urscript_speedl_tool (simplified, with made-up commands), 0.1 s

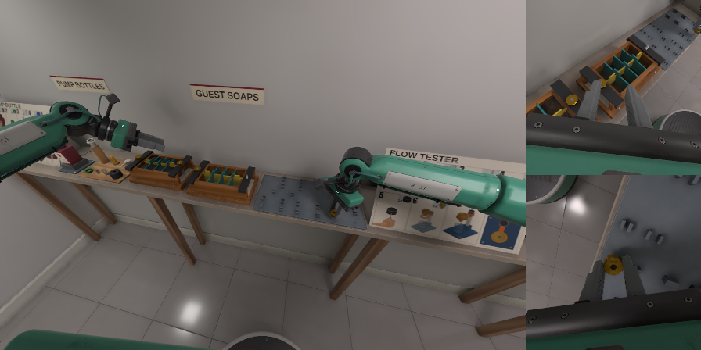R 249 491 380, 0 100 0, -32 0 95, 25. L -349 308 520, 74 57 35, 43 -1 -90, 33. Base. Camera 1351, 0 65 76, 100 0 0

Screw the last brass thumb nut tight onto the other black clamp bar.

right: speedl(in_tool([0.004, 0.001, -0.009, 0.03, -0.01, -0.09]), a=5)
right: rq_move(255)
left: speedl(in_tool([0.000, 0.000, 0.000, 0.00, 0.00, 0.00]), a=5)
left: rq_move(178)
set_base([0.000, 0.000, 0.00])
